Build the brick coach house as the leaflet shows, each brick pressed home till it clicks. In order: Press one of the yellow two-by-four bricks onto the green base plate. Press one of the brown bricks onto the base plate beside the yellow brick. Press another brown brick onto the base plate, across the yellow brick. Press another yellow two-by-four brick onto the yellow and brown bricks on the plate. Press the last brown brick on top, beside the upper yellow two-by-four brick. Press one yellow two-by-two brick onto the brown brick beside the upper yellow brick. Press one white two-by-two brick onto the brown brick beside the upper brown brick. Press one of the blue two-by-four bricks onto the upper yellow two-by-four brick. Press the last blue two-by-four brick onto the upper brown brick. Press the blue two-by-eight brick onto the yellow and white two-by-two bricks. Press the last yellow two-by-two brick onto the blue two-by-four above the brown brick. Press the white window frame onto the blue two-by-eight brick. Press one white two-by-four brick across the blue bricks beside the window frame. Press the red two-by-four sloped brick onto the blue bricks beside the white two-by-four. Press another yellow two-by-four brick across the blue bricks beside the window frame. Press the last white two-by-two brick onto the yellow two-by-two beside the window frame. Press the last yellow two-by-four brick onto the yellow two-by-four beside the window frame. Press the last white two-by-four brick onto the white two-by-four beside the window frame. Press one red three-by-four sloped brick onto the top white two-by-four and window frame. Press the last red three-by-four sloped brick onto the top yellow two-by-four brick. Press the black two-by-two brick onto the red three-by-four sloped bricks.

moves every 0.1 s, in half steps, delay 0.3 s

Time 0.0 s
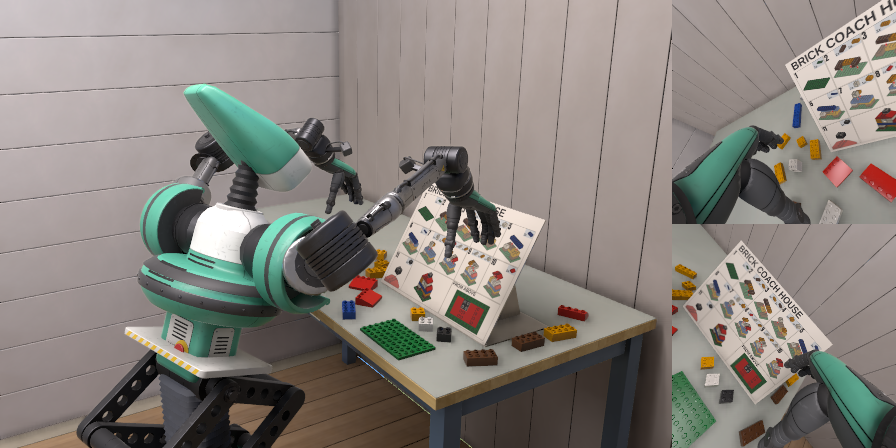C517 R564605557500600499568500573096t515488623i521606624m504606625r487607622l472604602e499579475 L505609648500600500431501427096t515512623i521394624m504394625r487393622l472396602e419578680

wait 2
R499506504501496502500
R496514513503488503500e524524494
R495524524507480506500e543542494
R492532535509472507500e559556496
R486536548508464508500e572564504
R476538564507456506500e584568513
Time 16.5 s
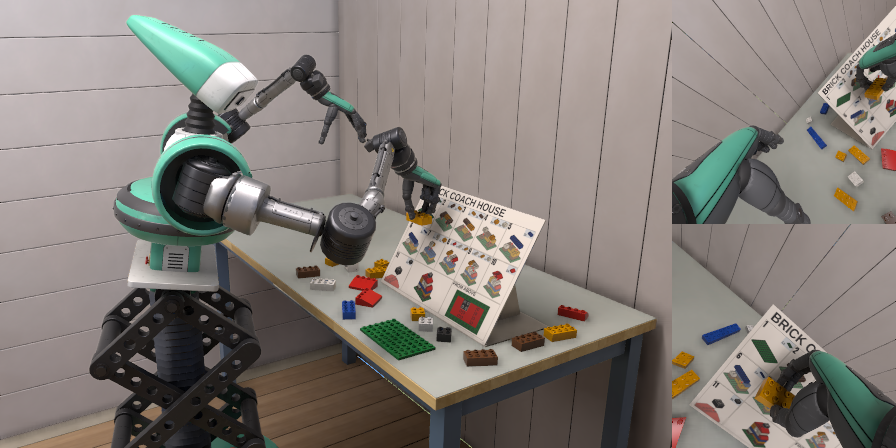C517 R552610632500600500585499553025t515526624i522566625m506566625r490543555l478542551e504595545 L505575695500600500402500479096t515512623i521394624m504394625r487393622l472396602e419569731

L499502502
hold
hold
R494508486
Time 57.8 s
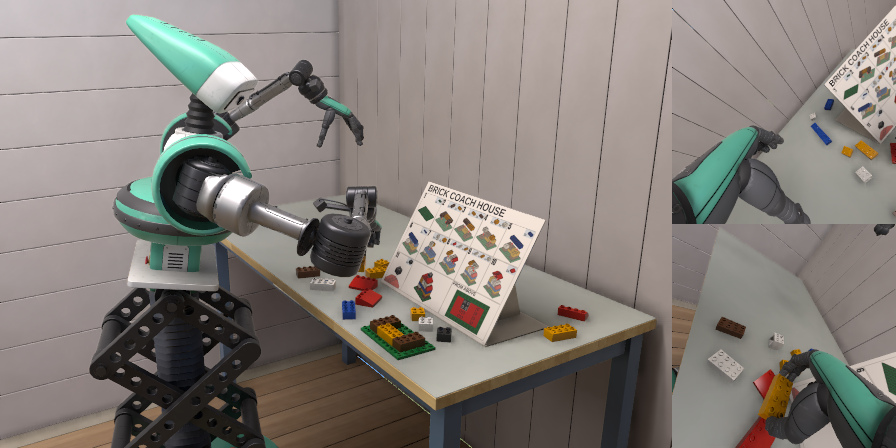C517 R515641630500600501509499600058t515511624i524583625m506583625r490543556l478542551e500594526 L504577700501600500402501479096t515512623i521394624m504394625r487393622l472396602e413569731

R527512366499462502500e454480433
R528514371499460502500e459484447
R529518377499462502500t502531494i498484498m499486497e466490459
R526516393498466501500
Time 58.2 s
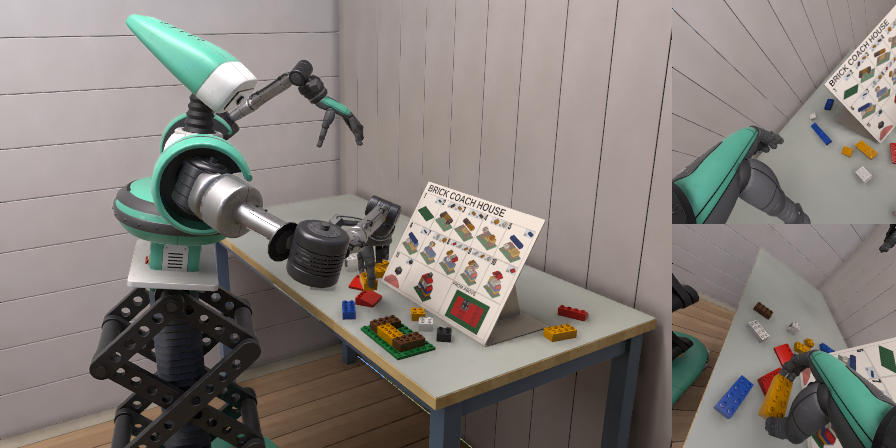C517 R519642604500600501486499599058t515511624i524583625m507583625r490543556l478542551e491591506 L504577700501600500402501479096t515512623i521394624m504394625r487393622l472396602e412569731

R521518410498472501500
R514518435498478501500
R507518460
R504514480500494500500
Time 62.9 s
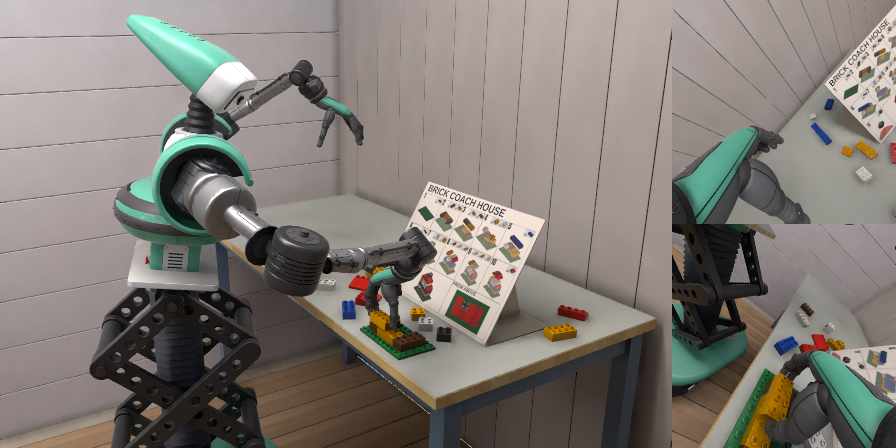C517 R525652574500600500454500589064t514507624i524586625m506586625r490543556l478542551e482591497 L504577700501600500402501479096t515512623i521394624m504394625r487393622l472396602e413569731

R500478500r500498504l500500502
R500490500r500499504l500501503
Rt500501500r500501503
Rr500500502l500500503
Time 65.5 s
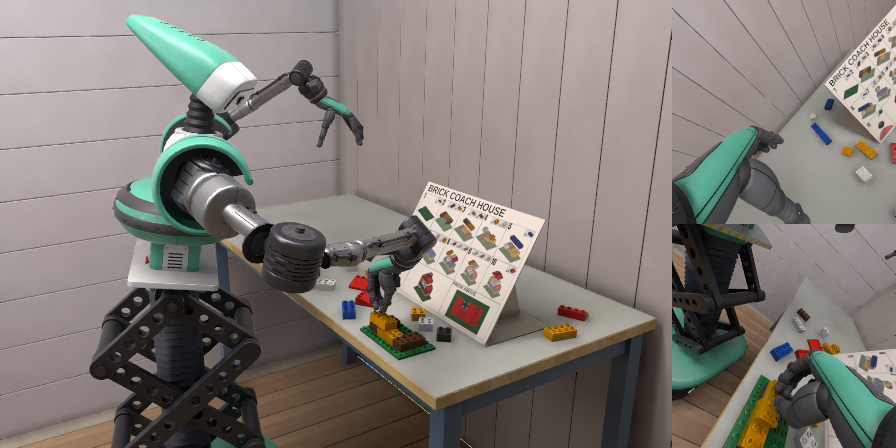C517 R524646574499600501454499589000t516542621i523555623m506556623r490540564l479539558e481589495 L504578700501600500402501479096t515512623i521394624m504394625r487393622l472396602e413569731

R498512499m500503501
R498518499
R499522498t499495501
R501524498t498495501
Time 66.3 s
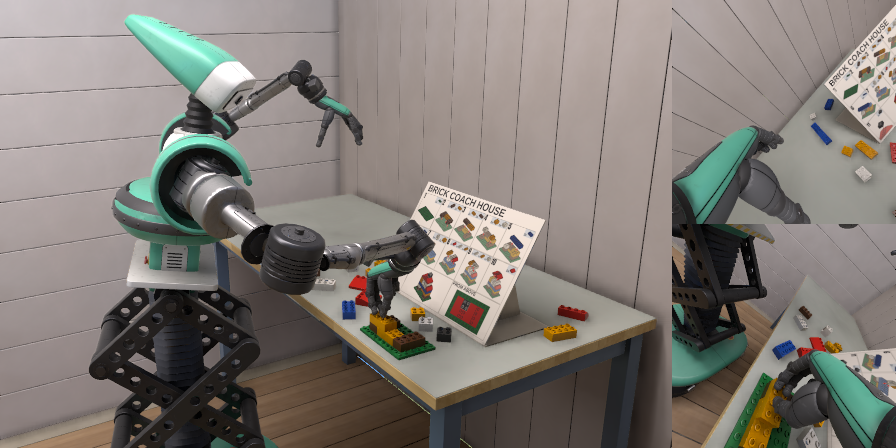C517 R524649574501600501454500589007t517537623i524559625m506559625r490540566l478539560e481590496 L503577700501600500402501479096t515512623i521394624m504394625r487393622l472396602e413569731

R501546498t496492503
R502502499t497493502i500499500
R506504500500500500500t498500500i499497499m500499500r500500499l500500499
Rt500506498i499495498m500496498r500500497l501500497
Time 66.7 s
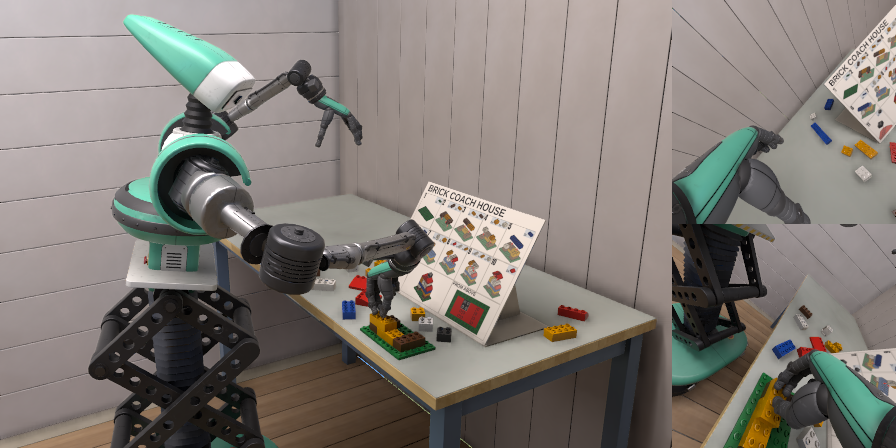C517 R524649574501600500454500589007t517537623i524559625m506558624r490540566l478539560e481590496 L503577700501600500402501479096t515512623i521394624m504394625r487393622l472396602e413569731

Rt501510497m500495498
Rt500507498m500497499r500500497 L496498499
Rt500508498i500498500m500496499r500500497l500500498
Rt500509498l500500498
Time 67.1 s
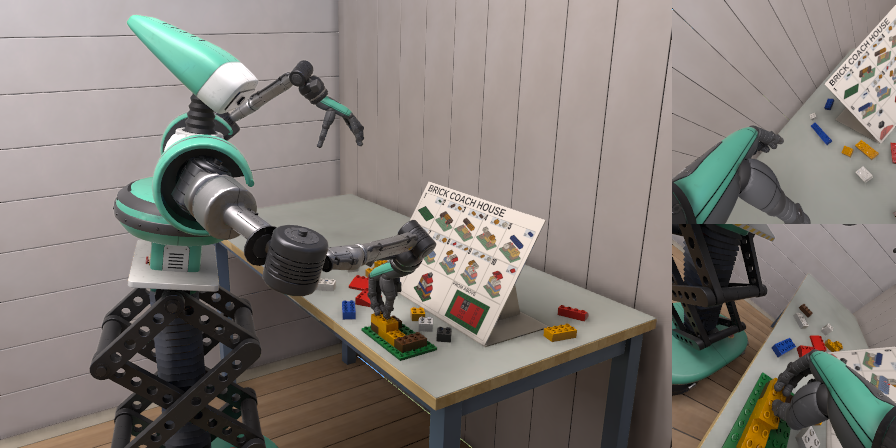C517 R525650574501600500454501589009t515533624i523557625m506559625r490540565l479539558e481590496 L504578701500600500402500479096t515512623i521394624m504394625r487393622l472396602e413569731

Rt500508498r500500497l500500498
R500494500t500505498i500502500m500499499r500500499
R500484500t499492500i501513502m500511501r500500502l501500502
R495472511t499477501i501523502m500524501r500500504l500500503
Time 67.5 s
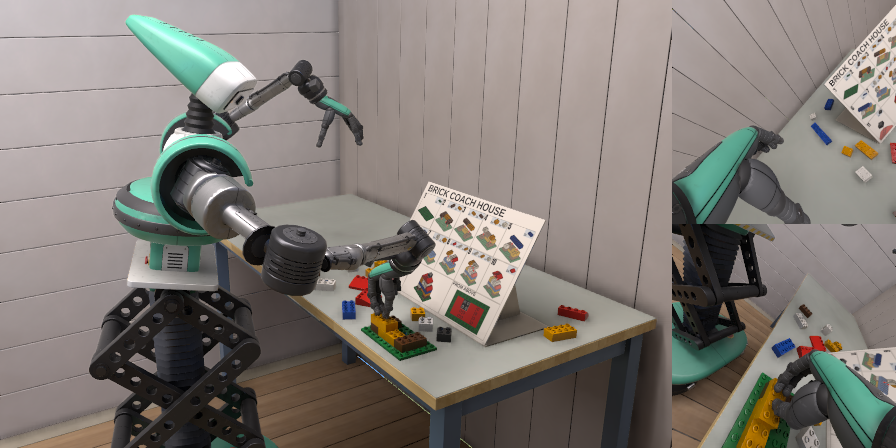C517 R525649574501600500454501589008t516534624i523556624m506558625r490540561l479539555e481590496 L503578700501600500402501479096t515512623i521394624m504394625r487393622l472396602e413569731

R484466529500502500500t499471501i500527501m500524501l500500503
R468468555i499520499m500519499l500500503
R452472580499504502500r500500502
R443478600501504502500i500504499e531506532
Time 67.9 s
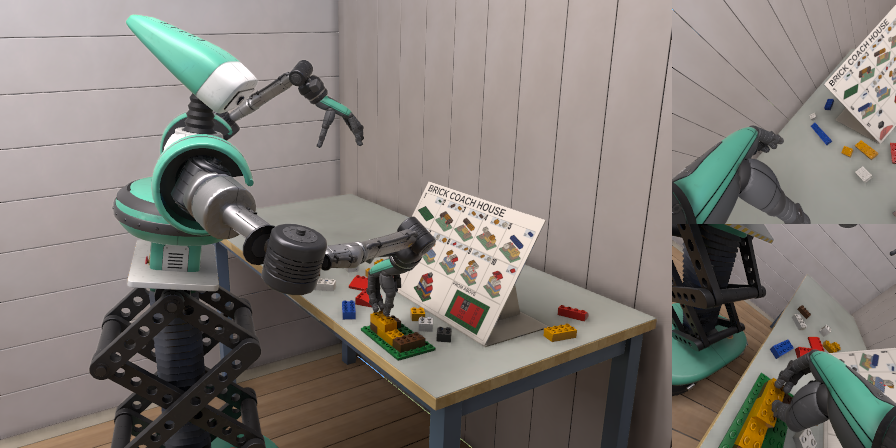C517 R525647575501600500454501589026t515527625i524567626m507569626r490540562l479539556e481590496 L504578700501600500402501479096t515512623i521394624m504394625r487393622l472396602e413569731

R439484612501506502500
R440492616502508501500r500500501
R442498619500508500500
R442504619500510500500
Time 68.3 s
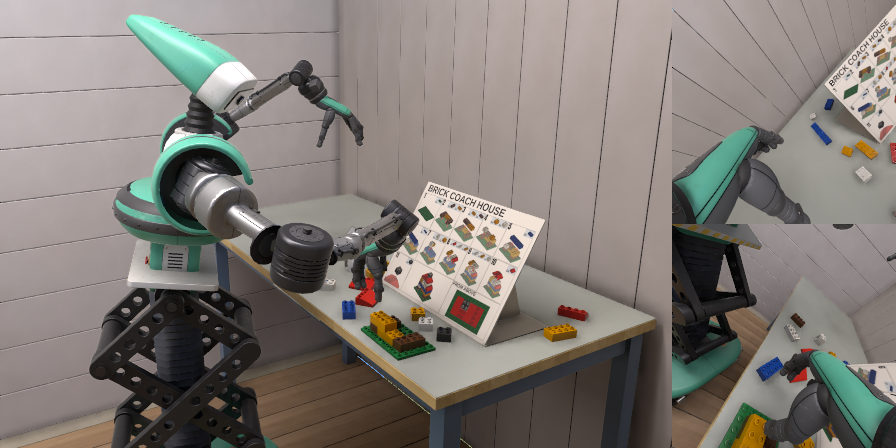C517 R516641589501600500456501590066t515506625i523587625m507588625r490540565l479539559e485590500 L503578700501600500402501479096t515512623i521394624m504394625r487393622l472396602e413569731

R441506620502510501500e543520583
R441510620502510501500e539518590
R443512619502510501500e533518597
R443514619502510501500
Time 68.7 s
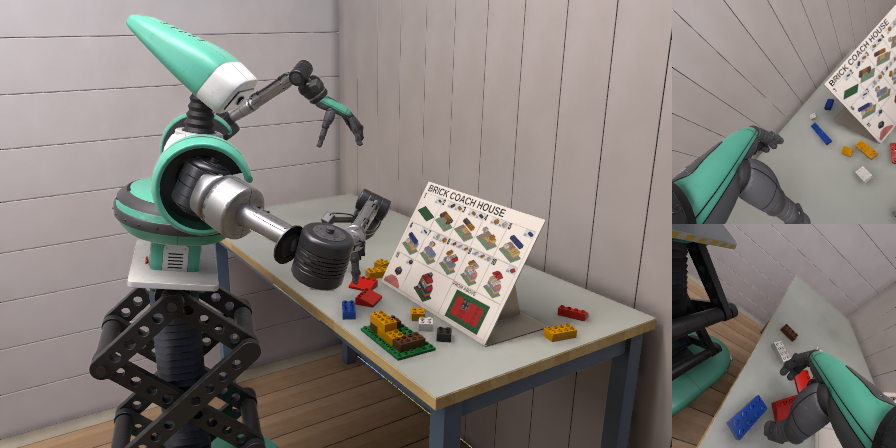C517 R505641613500600499461501592067t515506625i524587625m507588625r490540566l479539559e494595512 L504578700501600500402501479096t515512623i521394624m504394625r487393622l472396602e413569731

R444516617502510499500
R445518613501510498500
R449518608502510501500
R454518595502508501500
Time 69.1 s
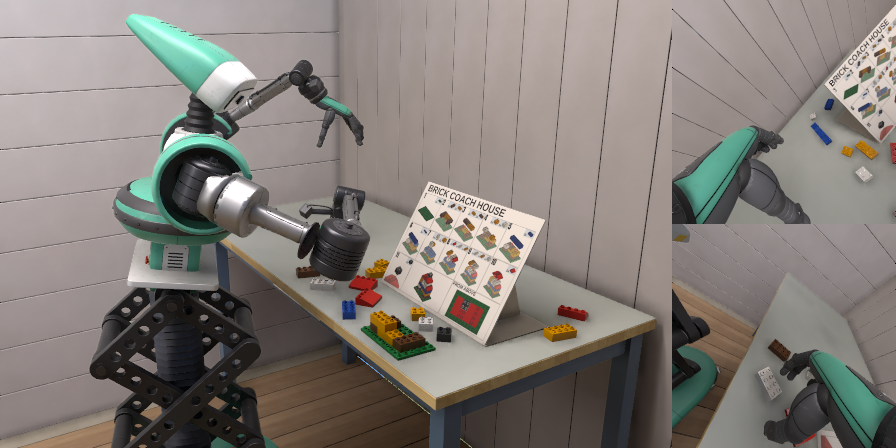C517 R494643637499600500468500595067t515506625i524587625m507588625r490540566l479539559e501598532 L504578700501600500402501479096t515512623i521394624m504394625r487393622l472396602e412569731

R464518577502508499500e493510575
R474518555
R486516534500504500500
R493510517
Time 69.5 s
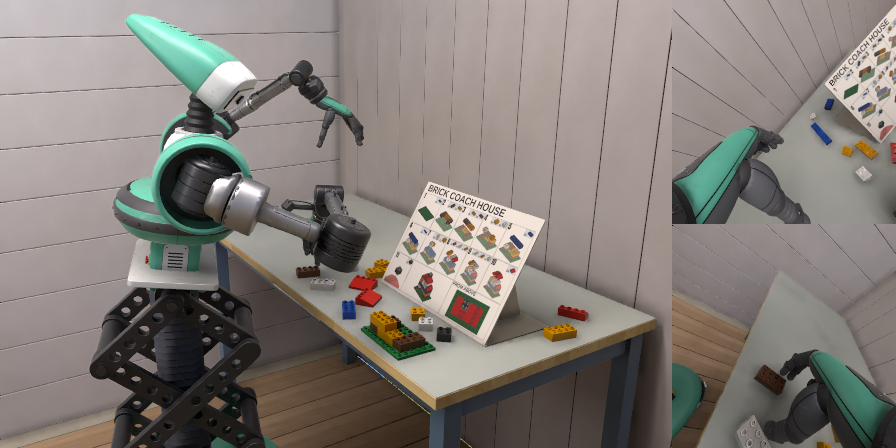C517 R484647658499600500474500597067t515506625i524587625m507588625r490540566l479539559e501602553 L504578700500600500402501479096t515512623i521394624m504394625r487393622l472396602e412569731

hold
hold
hold
hold
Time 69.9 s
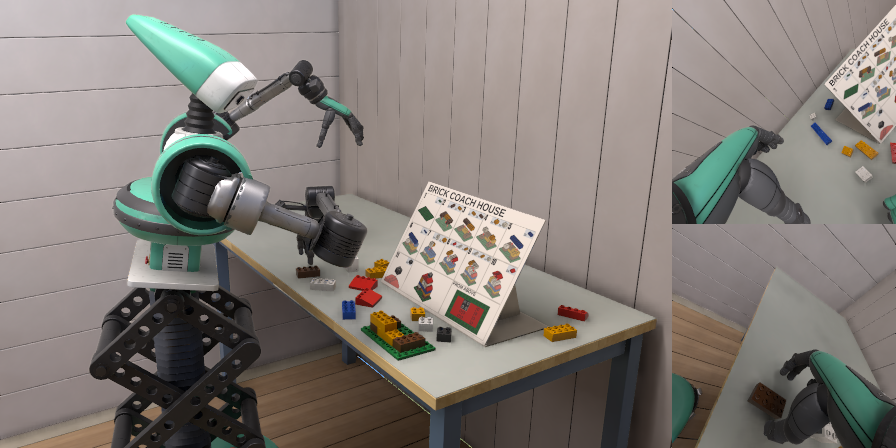C517 R480650667499600499477500597067t515506625i524587625m507588625r490540566l479539559e500603561 L504578700501600500402501479096t515512623i521394624m504394625r487393622l472396602e413569731

R500500500
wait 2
R501518502501500498500t500505500i500493500m500494500
R503536503t500510500i500488500m500489500
R503544503t500511500i500487500m500488500
R502540501t500511500i500488500m500488500
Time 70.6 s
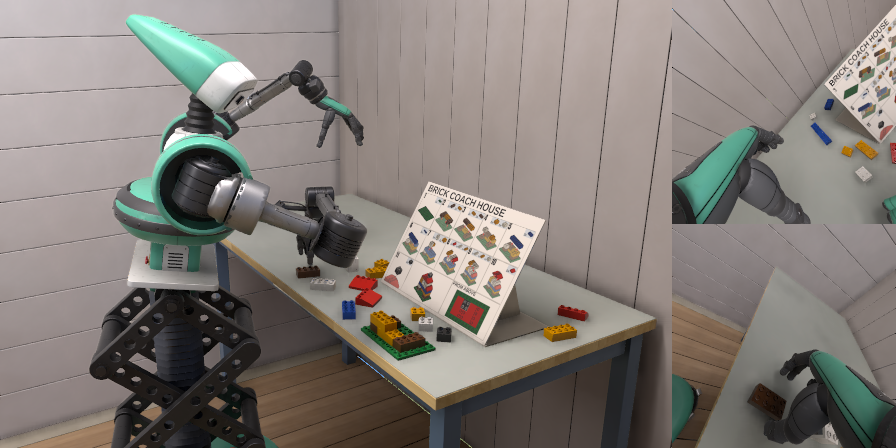C517 R480650667499600500477500597067t515506625i524587625m507588625r490540566l479539559e500603561 L504578700501600500402501479096t515512623i521394624m504394625r487393622l472396602e413569731

R498528499t500510500i500488500m500488500
R498516499t500510500i500489500m500488500
R500506500t500510500i500495500m500493500
Rt500501500i500499500m499500500
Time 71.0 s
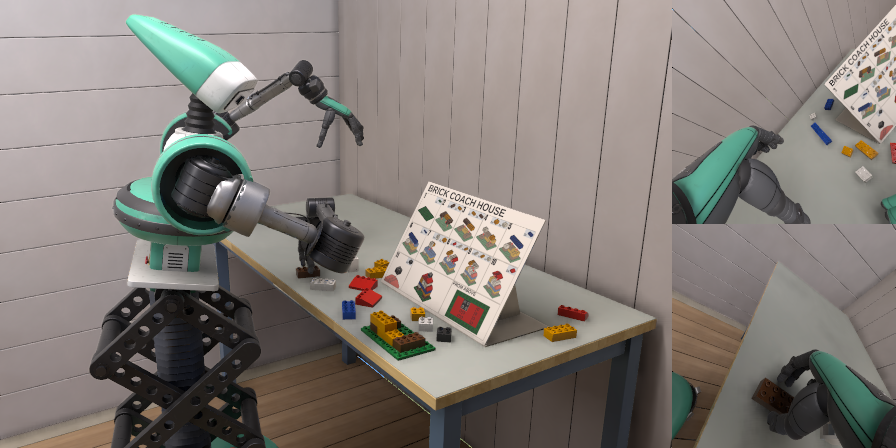C517 R480658667500600500477500597039t515518625i524572625m507573625r490540566l479539559e499607561 L504578700501600500402501479096t515512623i521394624m504394625r487393622l472396602e413569731

Rt501515496i499493498m499494497r500501499l500500499
Rt503530489i498485495m499486494r500500497l500500497
Rt505540482i497479492m499481491
Rr500500497
Rt505540483i497477492m499479491r500500497l501501498
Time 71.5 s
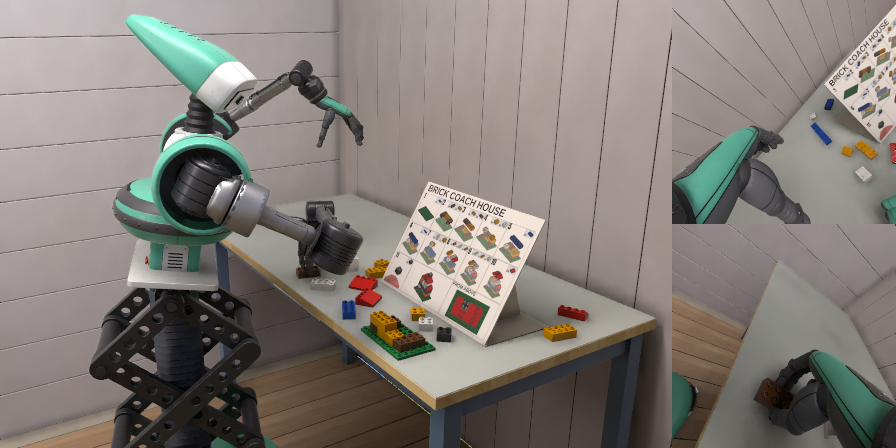C517 R480660667500600500477500597028t515523625i524566626m506567625r490540566l479539559e498608561 L503578700501600500402501479096t515512623i521394624m504394625r487393622l472396602e413569731

R500494500l501501498
R500482500t505538483i496478492m500480491r500500497l501501498
R505470491500504500500t504537485i496481493m500482492r500500497l500500498
R513460475500512500500t504533487i496483493m500484493l500500498
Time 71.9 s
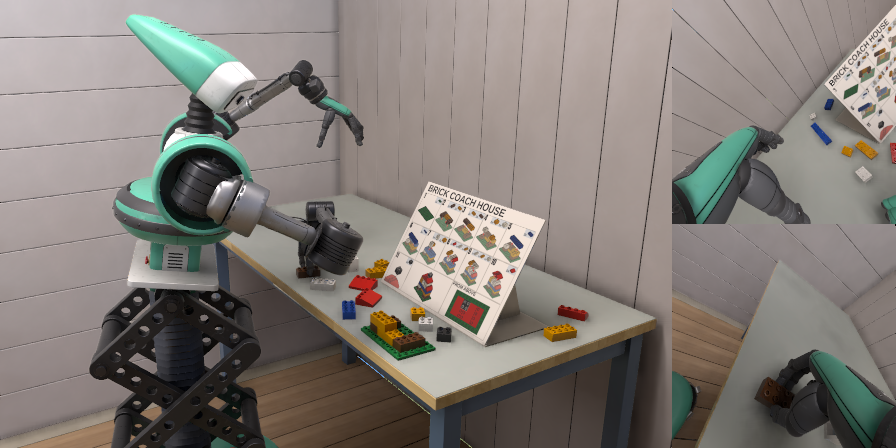C517 R480660667500600500477500597025t515526624i524566625m505566625r491540562l479540556e498608561 L504578700501600500402501479096t515512623i521394624m504394625r487393622l472396602e413569731

R527456449500520500500t503531489i497484494m499485494r499501498l500500498
R537452427500528500500t503529490i497485495m499486495r499501498l500501498e516478421
R548450412500536500500e512476406
R552450403500540500500t503528490r500501499e504474397
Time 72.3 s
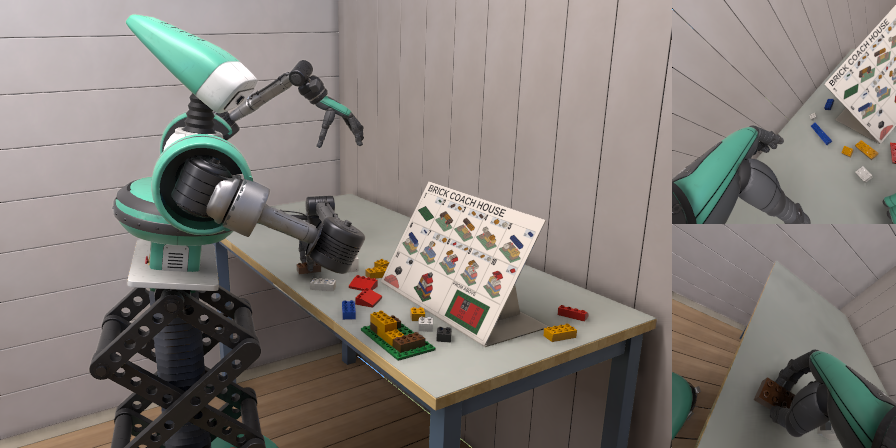C517 R481655665500600500480500598025t515525624i524565625m507566625r491540559l479540553e499606559 L504578701501600500402501479096t515512623i521394624m504394625r487393622l472396602e413569731

R558454398499542502500t503528491l500501499
R559462396499542502500t503527491m499486494r500502499
R563470395498542501500t503528491
R565478394498542499500
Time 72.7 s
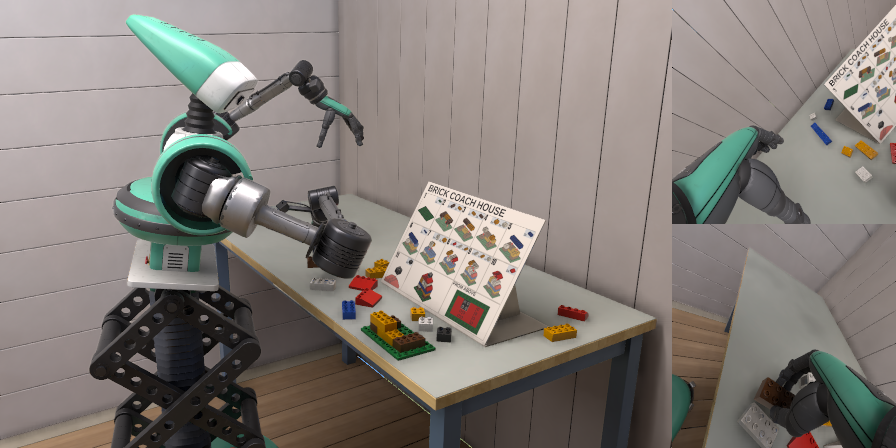C517 R490645649501600501503499600026t515525624i523565625m507566625r490541557l479541551e501602541 L504578700501600500402501479096t515512623i521394624m504394625r487393622l472396602e412569731

R568486392498542499500t503529490
R568494392500540500500e456470406
R568498392499540502500
R566500392500540500500t503531489i498484494m499485494
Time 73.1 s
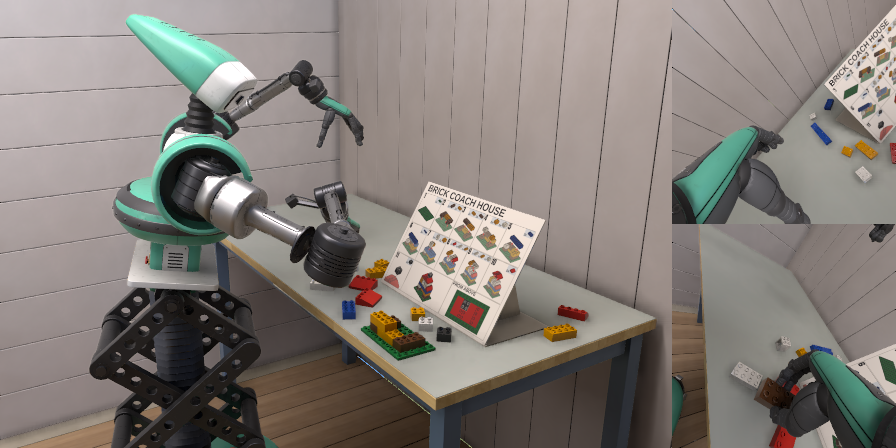C517 R502638628501600501532499595026t515524624i523565625m506565625r490543556l478542551e497597520 L504578700501600500402501479096t515512623i521394624m504394625r487393622l472396602e412569731

R563502389498540499500
R557502385498538499500
R552502384498536501500
R546504382500536500500
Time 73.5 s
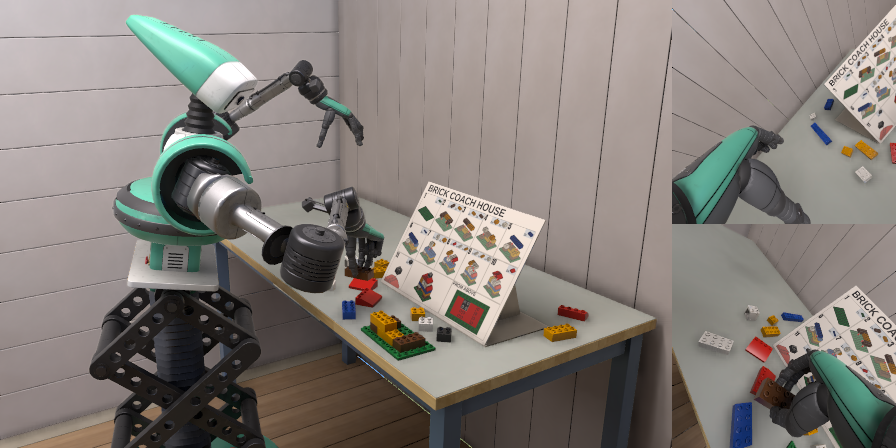C517 R515638606501600501557499582026t515525624i523565625m506565625r490543556l478542551e487592502 L504578700501600500402501479096t515512623i521394624m504394625r487393622l472396602e413569731

R540506382500534500500
R536508388500532500500
R530512402498526499500
R522518421498522499500
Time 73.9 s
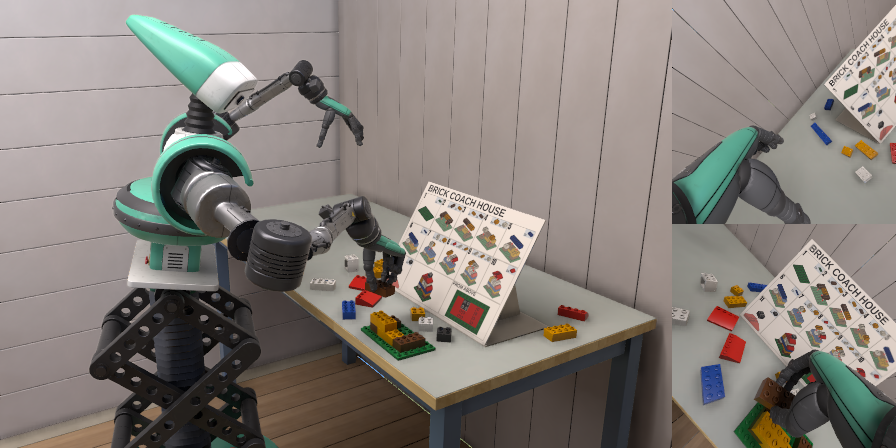C517 R526638583501600500576499565026t515525624i523565625m506565625r490543556l478542551e473585489 L504578700501600500402501479096t515512623i521394624m504394625r487393622l472396602e413569731

R515522446500514500500
R508522471500508500500
R503516488
hold
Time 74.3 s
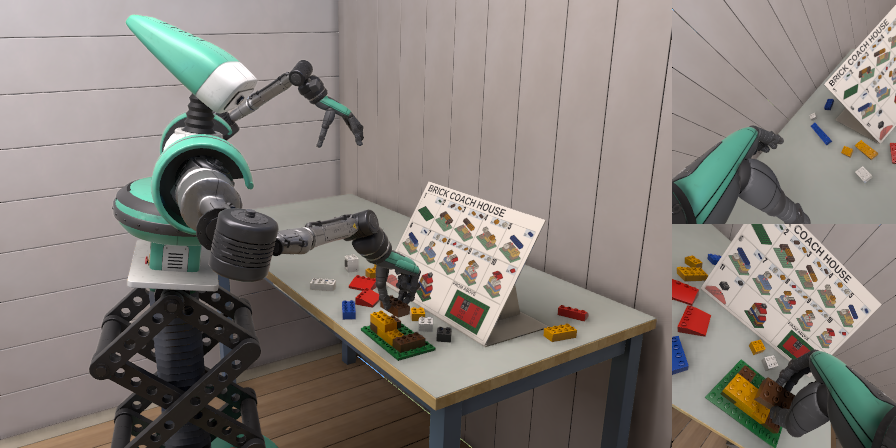C517 R532640563501600500587499550026t515525624i523565625m506565625r490543556l478542551e462578482 L503578700501600500402501479096t515512623i521394624m504394625r487393622l472396602e413569731

R500500500
hold
hold
hold
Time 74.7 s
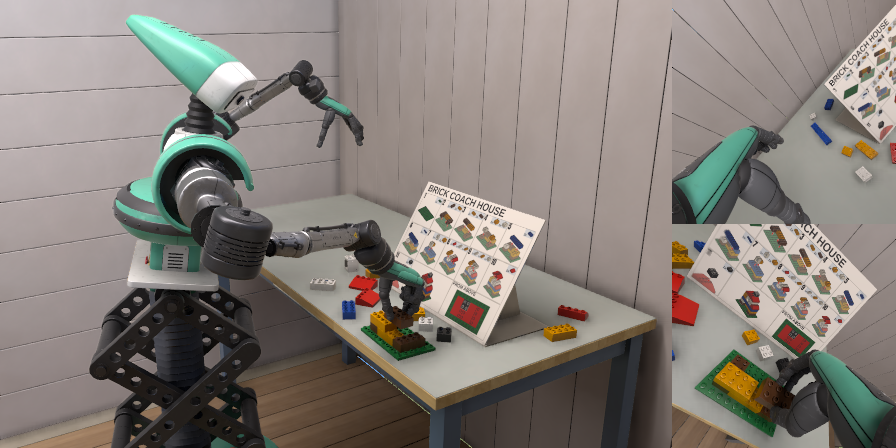C517 R533644559501600500589499546026t515525624i523565625m506565625r490543556l478542551e460577481 L504578700501600500402501479096t515512623i521394624m504394625r487393622l472396602e413569731

R502510501498506499500
R504520499498508499500
R502528499
R500526500500504500500
R498524501500502500500
R497522503
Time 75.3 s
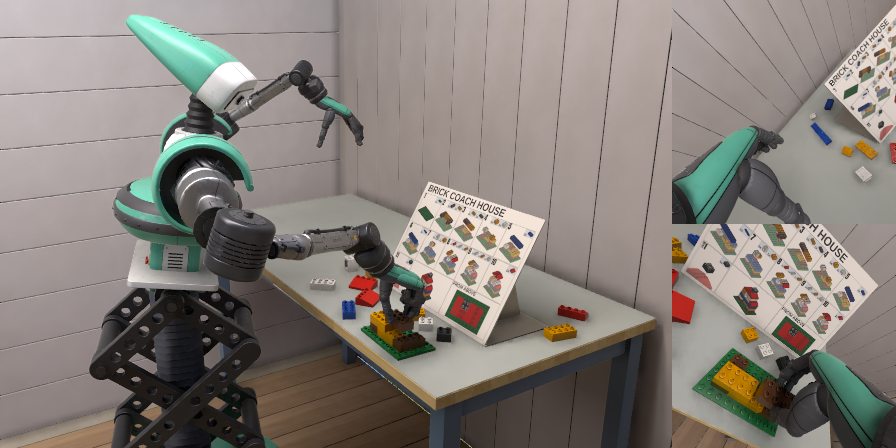C517 R533646559501600499590499543026t515525624i523565625m506565625r490543556l478542551e461578482 L504578700501600500402501479096t515512623i521394624m504394625r487393622l472396602e413569731

R497516503
R499510502
R500504500
R500504500
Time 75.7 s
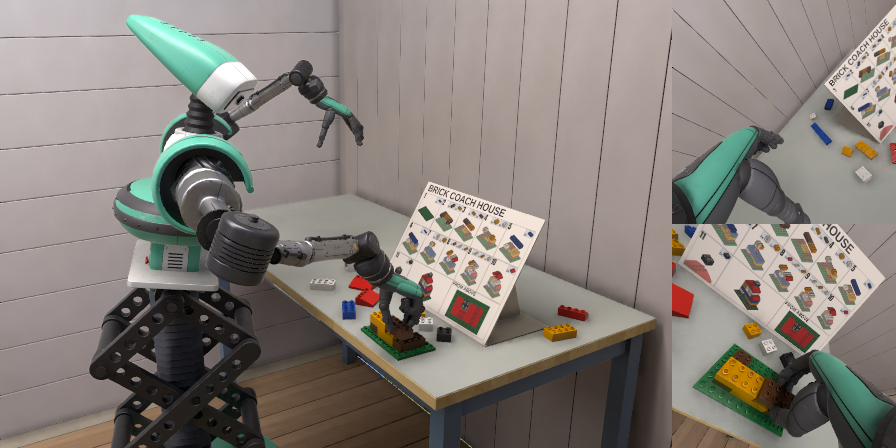C517 R533651560501600499591499543026t515525624i523565625m506565625r490543556l478542551e462580482 L504578700501600500402501479096t515512623i521394624m504394625r487393622l472396602e413569731

hold
R500502500
hold
hold
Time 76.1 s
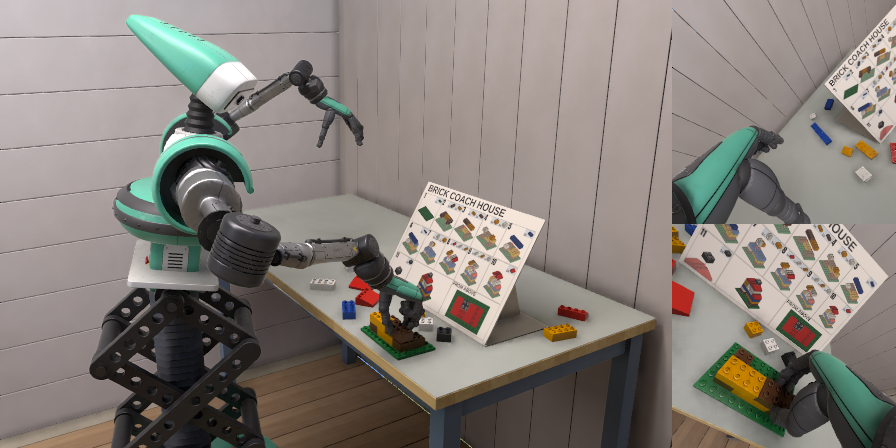C517 R533652560502600499591499542026t515525624i523565625m506565625r490543556l478542551e463581483 L503578700501600500402501479096t515512623i521394624m504394625r487393622l472396602e413569731

Rt503532488i498483494m500485493
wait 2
R500504500
R500510500
R498514499
R498518499
R498522499t503534487
R498526499t503535487i497483494m499485494
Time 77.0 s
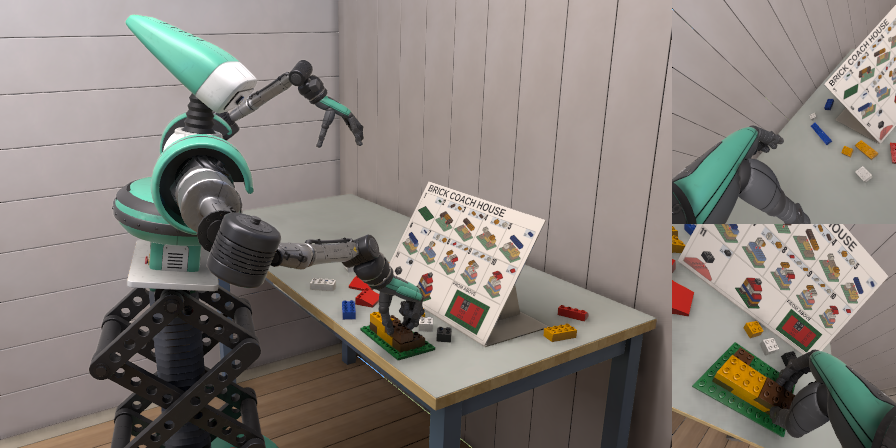C517 R533652560502600499591499542025t515524624i524564625m507565624r490543556l478542551e463581483 L503578700501600500402501479096t515512623i521394624m504394625r487393622l472396602e413569731

R498526499
R499528498t504536486i497482494m498484494
R499526498
hold
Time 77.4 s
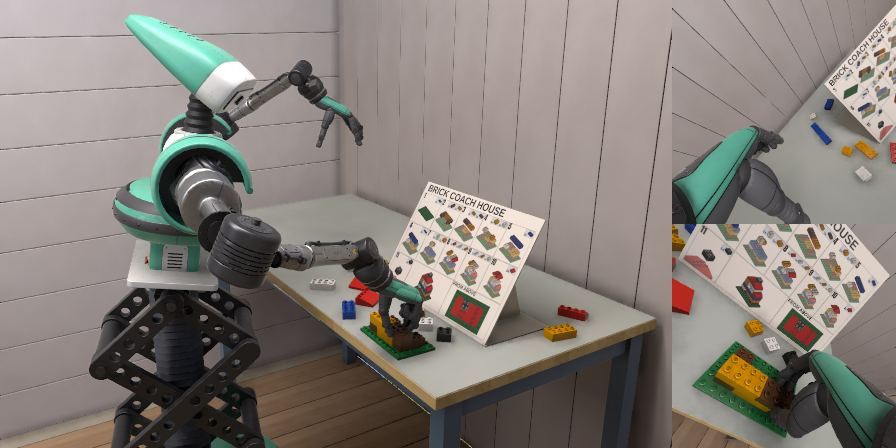C517 R533654560502600499591498542025t514524624i523564625m507565624r490543556l478542551e463581483 L503578700501600500402501479096t515512623i521394624m504394625r487393622l472396602e413569731

L504500499
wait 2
Rt503520495i500491497m500492497
R499520496t500501500i500500501m500499500
R499518496t500499500i500501500m500501500
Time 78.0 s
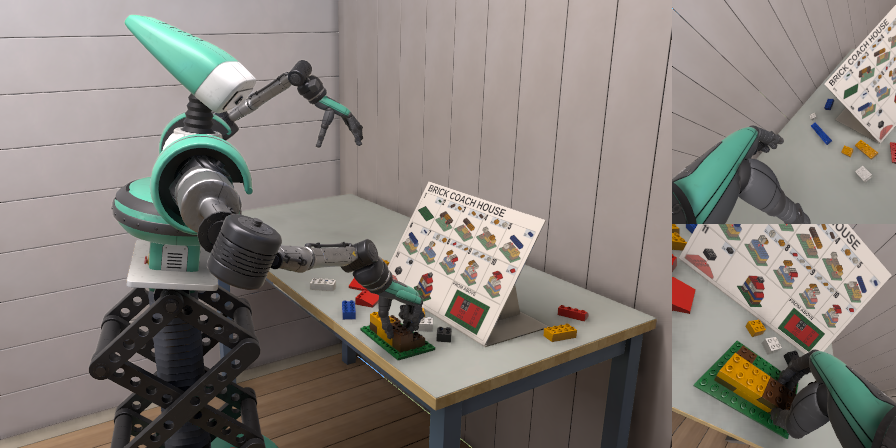C517 R533655560503600499590498543025t513524624i522564625m506564624r490543556l478542551e463582483 L503578701501600500402501479096t515512623i521394624m504394625r487393622l472396602e413569731

R497514495t500499500i499502500m500502501
R497506495t500500499i500502499m500504502
R497492495t500499500i500503500m500505503
R499468496t501494499i500509500m500512503r500500503l500498503
R499442502t502490500i501514500m500520502r500499504l500499503
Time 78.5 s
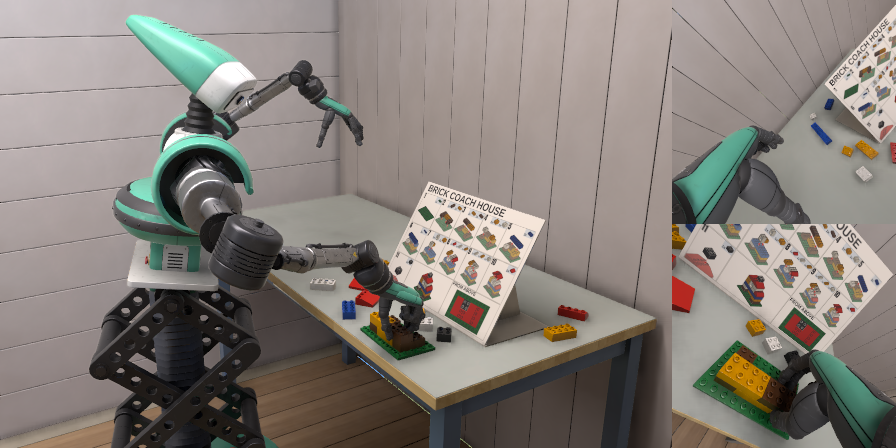C517 R533655560503600499590498543029t513520624i522565625m506564621r490543556l478542551e463582483 L503578701501600500402501479096t515512623i521394624m504394625r487393622l472396602e413569731

R498422520t502487500i501518500m500520501r500498507l501498506
R494422544499502502500m500512500l500499504
R490446580r500500504l500500503e553520527
R487476611500504500500r500500502l500500502e581540550
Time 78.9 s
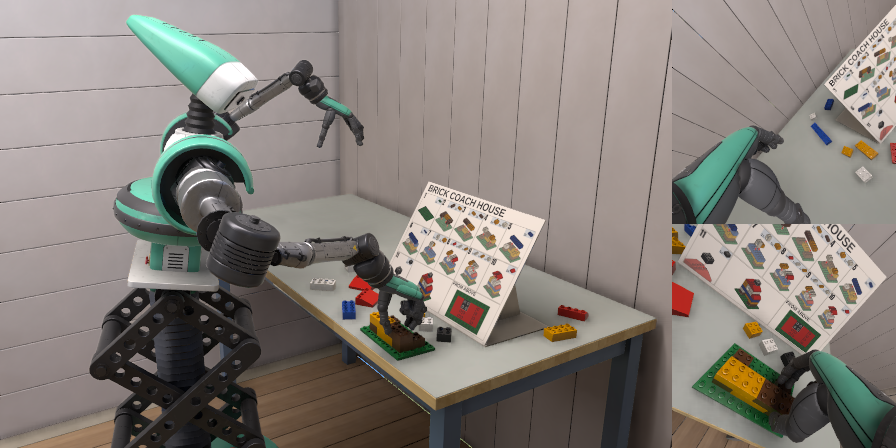C517 R533650560502600499591499543044t513515624i523574625m506576625r490542558l478541553e462580482 L504578700500600500402501479096t515512623i521394624m504394625r487393622l472396602e413569731

R487496627500504500500i500501500r500500502e596552571
R484504629
R481504628500500500500r500500502l500500501
R477504626500496500500
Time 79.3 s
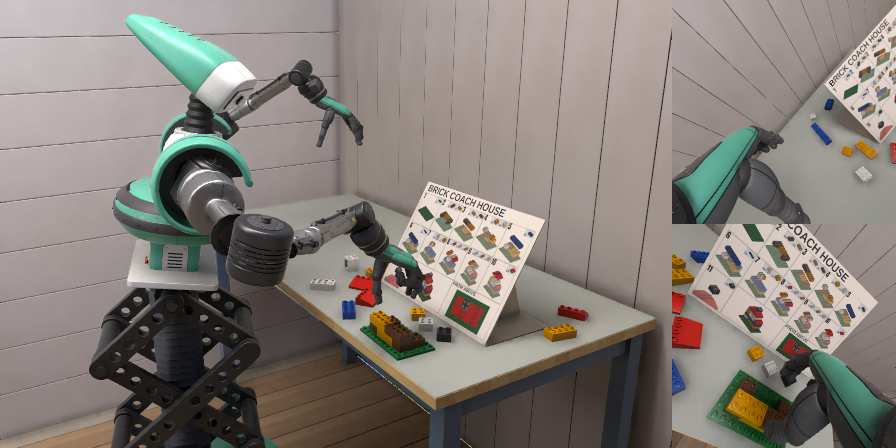C517 R531638574501600499591499541066t515506624i523586625m506588625r490541564l478540557e471583487 L503577700501600500402501479096t515512623i521394624m504394625r487393622l472396602e412569731

R475504626500492500500e566538604
R473506625500488500500l501499501e557530606
R471504625501484498500e547524607
R469506624501480498500e538522606
